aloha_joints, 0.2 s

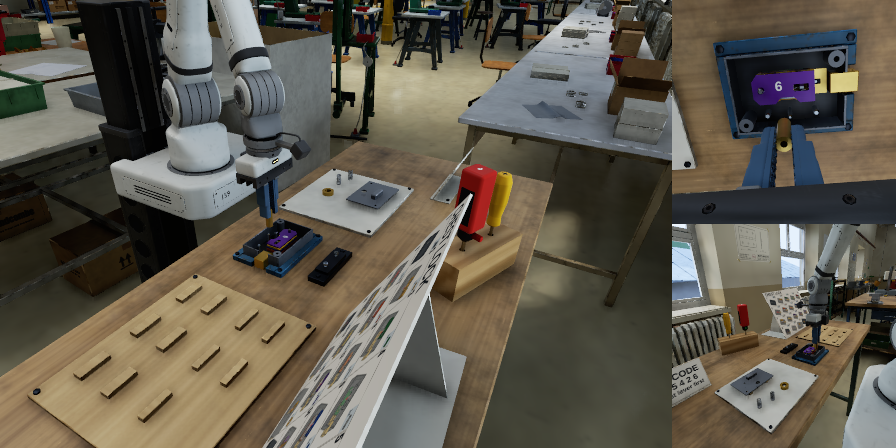R joints 25 12 136 1 32 -26, 381 -145 76, 1 1 -100, -1 -100 -1, 12. Torso joints 508. Base. Camera 843 -729 490, -40 75 -52, 87 48 2
[0.432, 0.215, 2.367, 0.026, 0.557, -0.447, 0.11, 0.508, 0.000, 0.000, 0.000]

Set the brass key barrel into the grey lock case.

[0.443, 0.242, 2.364, 0.013, 0.533, -0.447, 0.07, 0.508, 0.000, 0.000, 0.000]
